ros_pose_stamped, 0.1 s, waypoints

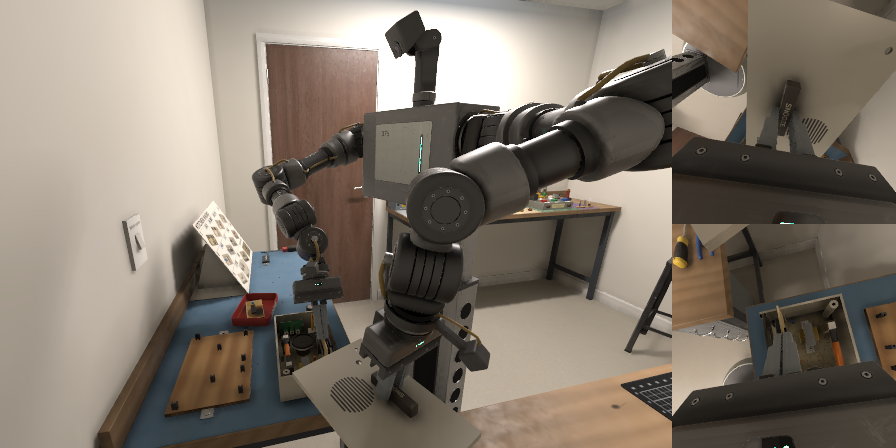R 474 133 103, 19 54 -82, 95 -32 0, 1. L 501 377 172, 1 -20 -98, 100 6 0, 15. Base. Camera 762 637 518, -52 -81 -27, -84 54 0
right_pose: {position: {x: 0.4743, y: 0.1327, z: 0.1031}, orientation: {x: -0.775, y: -0.555, z: -0.246, w: 0.175}}
right_gripper: {position: 0.0008}
left_pose: {position: {x: 0.5012, y: 0.3768, z: 0.1716}, orientation: {x: 0.682, y: 0.724, z: -0.070, w: 0.075}}
left_gripper: {position: 0.0152}
base: {forward: 0.0000, left: 0.0000, turn_left: 0.000}

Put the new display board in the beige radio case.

right_pose: {position: {x: 0.4737, y: 0.1321, z: 0.0939}, orientation: {x: -0.779, y: -0.551, z: -0.244, w: 0.172}}
right_gripper: {position: 0.0000}
left_pose: {position: {x: 0.5007, y: 0.3777, z: 0.1715}, orientation: {x: 0.682, y: 0.724, z: -0.070, w: 0.076}}
left_gripper: {position: 0.0000}
base: {forward: 0.0000, left: 0.0000, turn_left: -0.001}
